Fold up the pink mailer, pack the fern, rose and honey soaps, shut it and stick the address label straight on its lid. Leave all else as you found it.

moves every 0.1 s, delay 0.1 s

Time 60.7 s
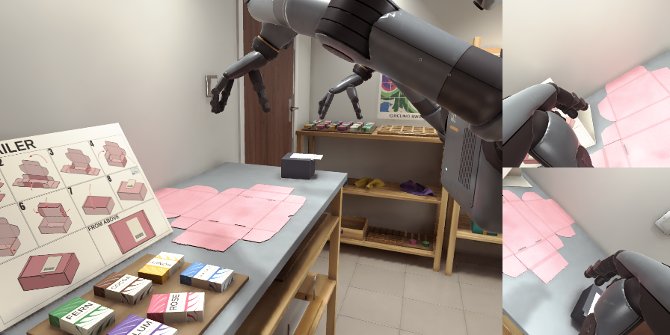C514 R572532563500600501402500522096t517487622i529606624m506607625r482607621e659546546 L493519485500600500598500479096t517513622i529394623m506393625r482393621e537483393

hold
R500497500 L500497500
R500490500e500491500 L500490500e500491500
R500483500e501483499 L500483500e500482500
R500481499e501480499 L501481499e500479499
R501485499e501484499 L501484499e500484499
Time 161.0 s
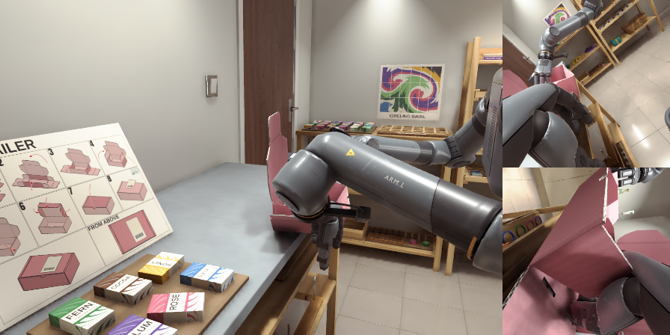C514 R535586519430570513466484407000t516535624i524548623m506551622r487553620e662561551 L541582415507598519463520409048t516486624i526421625m506421625r485421621e594547331

L541512522
Rt509524491m500493496 L530512531e503501500
L520511538e488502504
L511509539
L505507536
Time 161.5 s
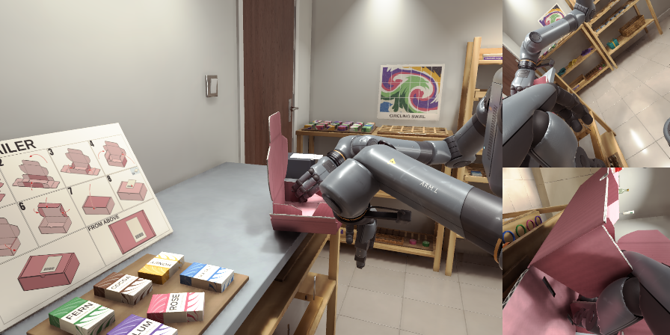C514 R535586519430570513466484407000t516535624i524548623m506550622r487552620e662561551 L556588432508598518463520409048t516486624i526421625m506421625r485421621e594549332

L497504527
L488503515501500500500
L483502505
R501505502500501501500 L483500499500501500500
R502505502500502501500 L483500497500502500500
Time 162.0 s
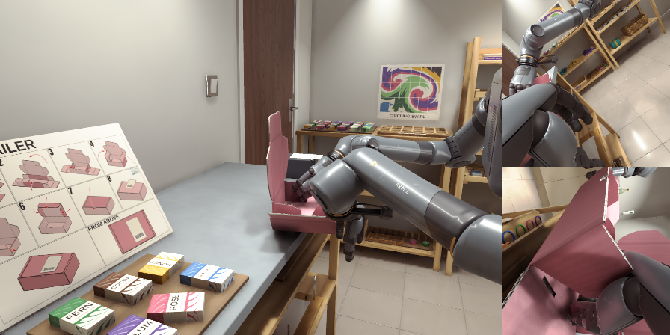C514 R535586519430570514466484407000t516535624i524549623m506550622r487552620e662561551 L551589439508598519462521410048t517486624i526421625m506421625r485421621e585552337

R502505501499502501500 L482500497
R502505501499502501500 L483500497500501500500
R502505501500502501500 L483500498
R502505501500502501500 L483500499500501500500
R501504501500502501500 L484500498500502500500
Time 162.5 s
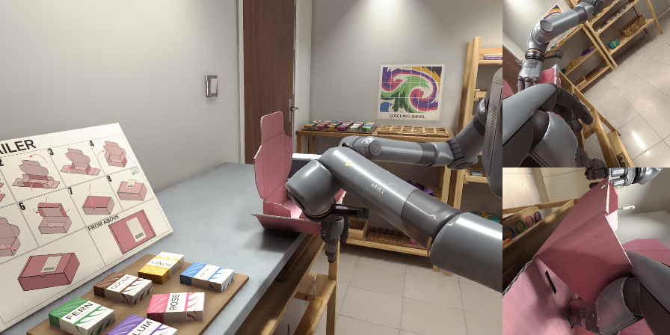C514 R536587520431570517462484409000t517535624i524550624m506550622r487551619e664563549 L541589438509598519460521411048t516486624i526421625m506421625r485421621e580553340

R501504500 L497498494r500499500
L513496490
L521496495504500498500
L521497505510501496500
L518498513513502494500
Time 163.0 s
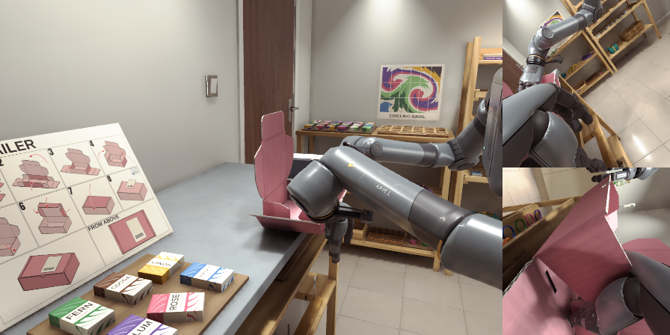C514 R536586520431570518461485409000t517535624i524550624m506550622r487551619e664563549 L547588436512596526459528413048t517486624i526421625m506421625r484420621e586553338

L517499517514502493500
L517500522512502494500r500501500
L516500529510501495500
L514499537508500496500
L513499542506500497500
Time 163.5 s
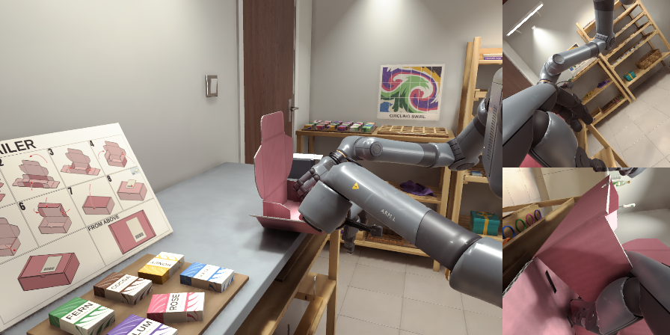C514 R536587520431570518461485409000t517535624i524550624m506550622r487551619e664563549 L557587451522587545461550423048t517486624i526421625m506421625r485421621e589563344

L513499544506500497500
L513499543506500497500
L509499529
hold
Rt508523492m500493496 L500501501
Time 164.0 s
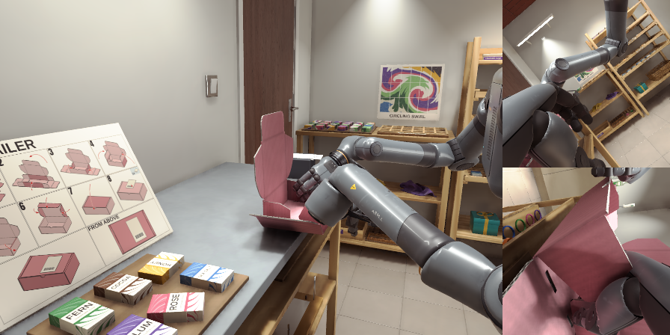C514 R536587520431570517461485409000t517535624i524550624m506550622r487551619e664563549 L563587468526582550463557426048t517486624i526421625m506421625r485421621e585569353

L499501499501500500500
hold
hold
R500506501499499499500 L501500504500498500500
R499508502498497497500t506519493i499491496m500495497 L502500507500496500500
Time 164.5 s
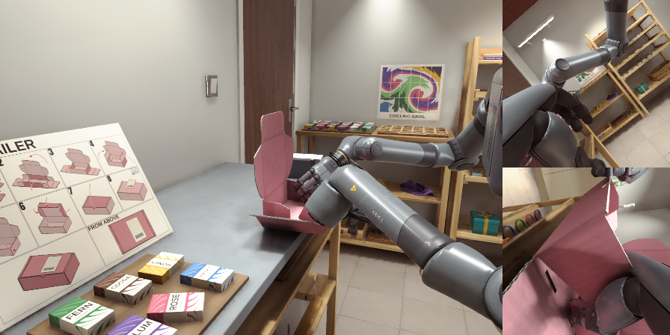C514 R536587520432571516463485409000t517535624i524550624m506550622r487551619e664563550 L563587469525582552464557426048t517486624i526421625m506421625r485421621e585570353

R499510502498496496500t505516495i499493497m500496498r500499499 L503500508500496500500
R498510503498496496500t504514496i499494498m500497499 L501499508500497500500
R498509502498497498500t504513496i499494498m500496498r500501500 L495499507500498500500
Rt503511497i499494498m500497499 L489498506
R499508502i500495498r500502501 L486497506
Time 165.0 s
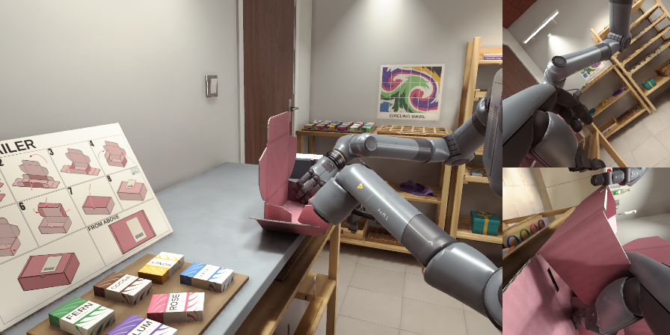C514 R536588520433574511466484407000t517536624i524551625m506551622r487552619e661560552 L562586472523582553467557425048t517486624i526421625m506421625r485421621e585570355

Rt503509498m500497499r500503501 L484497506
R499509501501500503500m500498499 L484499505r500499500
R500509501502501506500t502509498 L486500505
R500510501502501506500 L491501504
R500510501502501506500
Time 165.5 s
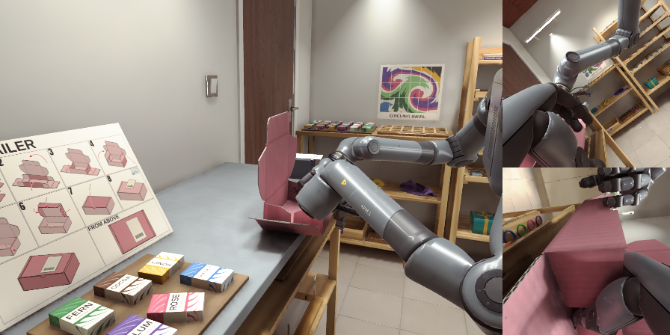C514 R537588520428568514467483407000t517536624i524552625m506552623r487554620e664561550 L555585475523582553467557425048t517486624i526421625m506421625r485421621e580571359

Rt502508497
R499509501 L500499500
R499509501501500500500r500501500 L506493498498500500500
L512484497495500501500
L507473498491500504500
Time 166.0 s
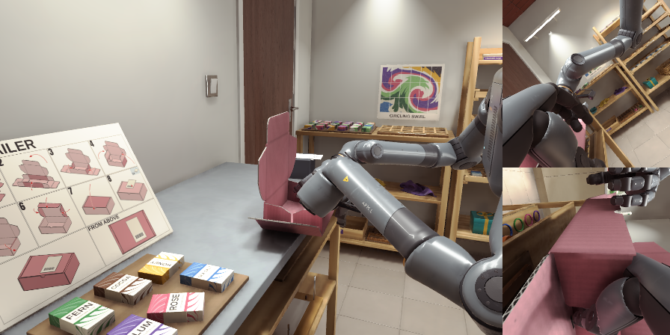C514 R537588520425565515467484407000t517536624i524551625m506552623r487555620e666562550 L558581474522584550467555423048t517486624i526421625m506421625r485421621e580569357

L498467501487500506500
L487471506485498507500
L479480510486495509500
L472490513488494511500
L467498515490493513500
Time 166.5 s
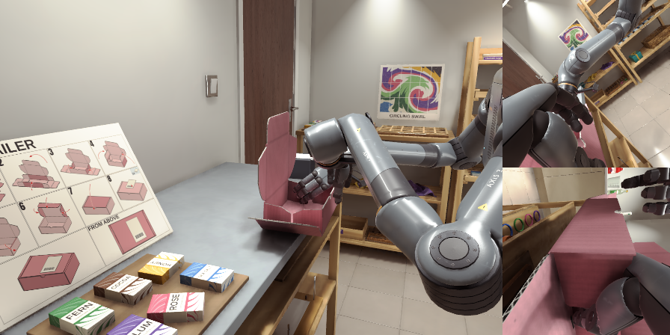C514 R537588520425565515467484407000t517536624i524551625m506552623r487555620e666562550 L550569476505596528465528411048t517486624i526421625m506421625r485421621e562558362

L464504516492492513500
L464509516493493510500
L463518515496497506500
L464526513
L471526510
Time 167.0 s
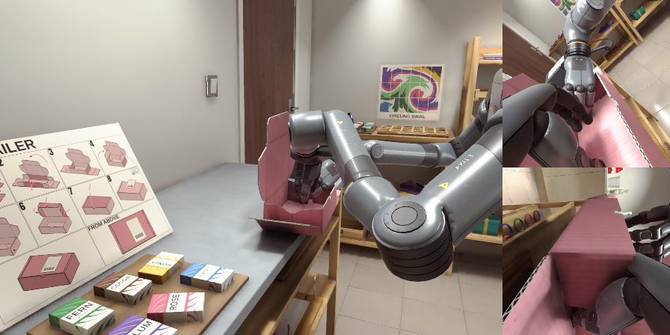C514 R537588520425565515467484407000t517536624i524551625m506552623r487555620e666562550 L530576484488598518470513406048t517486624i526421625m506421625r484421621e554555373

L480522507
L489513504
hold
hold
L499501500
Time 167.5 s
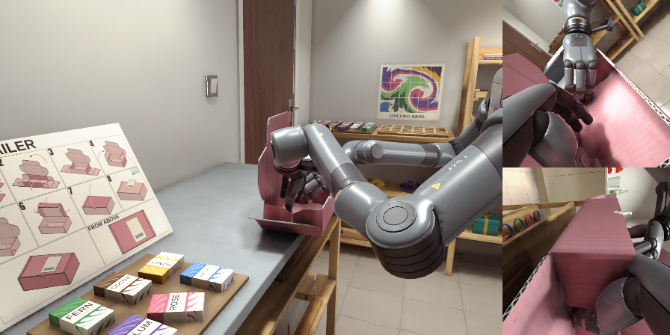C514 R537588520425565515467484407000t517536624i524551625m506552623r487555620e666562550 L524581486488598518470514406048t517486624i526421625m506421625r484421621e554556375

hold
hold
hold
L498502501
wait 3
L495500502
